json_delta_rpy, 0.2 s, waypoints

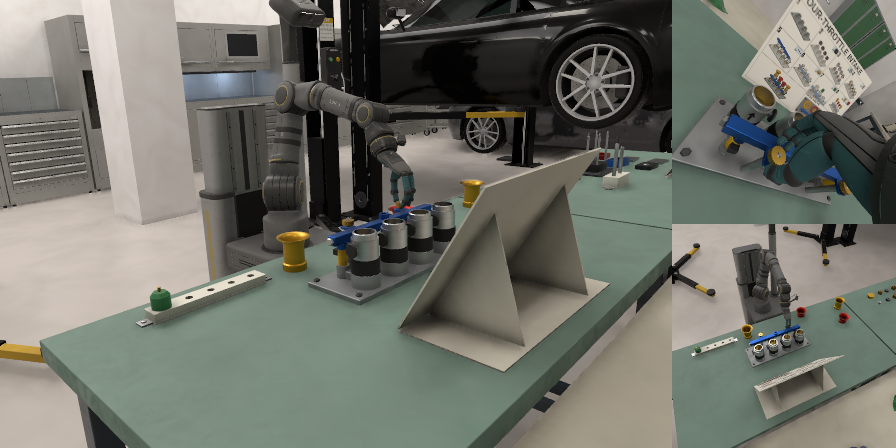R 451 32 128, 0 0 -100, 94 -34 0, 31, tips 13 17 104, 17 61 105, 3 61 105. Base. Camera 1188 -921 419, -68 68 -28, 71 70 -4

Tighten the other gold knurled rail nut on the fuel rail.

{"arm": {"position": {"x": 0.1, "y": -0.7, "z": -4.1}, "rotation": {"roll": -0.3, "pitch": -0.4, "yaw": 37.0}, "grip": 0.38, "thumb": {"thumb_x": 0.5, "thumb_y": 0.2, "thumb_z": 0.0}, "index": {"index_x": 1.0, "index_y": -0.5, "index_z": 0.0}, "middle": {"middle_x": 0.1, "middle_y": -0.7, "middle_z": 0.0}}, "base": {"forward": -0.4, "left": 0.0, "turn_left": 0.0}}
